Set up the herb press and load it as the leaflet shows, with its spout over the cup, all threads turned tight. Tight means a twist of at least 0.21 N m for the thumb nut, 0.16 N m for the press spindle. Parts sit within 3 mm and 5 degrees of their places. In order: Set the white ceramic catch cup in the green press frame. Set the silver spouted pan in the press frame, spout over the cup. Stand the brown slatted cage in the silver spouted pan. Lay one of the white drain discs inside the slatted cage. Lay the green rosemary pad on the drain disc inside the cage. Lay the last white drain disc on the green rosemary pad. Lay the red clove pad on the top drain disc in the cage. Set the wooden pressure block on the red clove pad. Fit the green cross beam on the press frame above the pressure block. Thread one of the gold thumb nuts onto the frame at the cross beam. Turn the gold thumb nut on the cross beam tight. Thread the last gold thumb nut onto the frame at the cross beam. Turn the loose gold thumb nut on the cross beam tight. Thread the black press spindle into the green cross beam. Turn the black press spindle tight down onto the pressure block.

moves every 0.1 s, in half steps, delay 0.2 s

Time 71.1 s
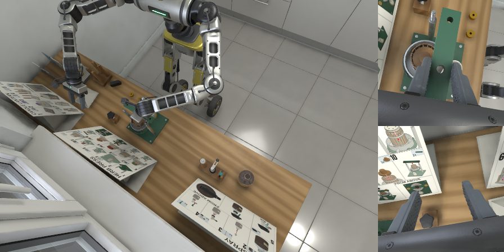C568 R326725367471582451414500551062e333672465 L403732357452582532556500583030e496698365

R498500501 L461508489
L463514488
L477524493
L493530498
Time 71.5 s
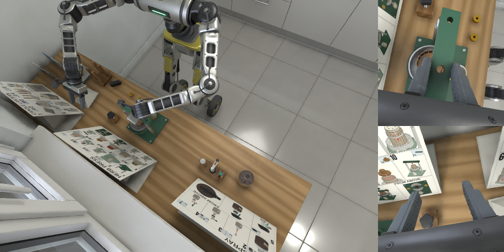C568 R326725367471582451414500551062e332672465 L396734355453582533556500583030e488698365

L500532500
L502524499
L500514500
hold
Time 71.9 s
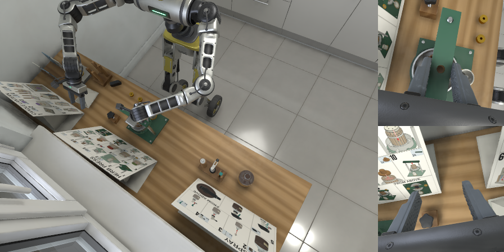C568 R326725367471582451414500551062e332672465 L395740354452582533556500583030e487700366

hold
hold
L501500502500500500514
hold
hold
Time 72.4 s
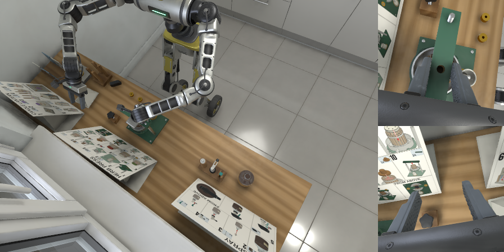C568 R326725367471582451414500551062e332672465 L395741354452582532556500583038e487701367

hold
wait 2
R517504512503488498484 L502480499500496500500
R531510524509476496500 L508458497500492500500
R539520531512470496500 L534450492500482500500
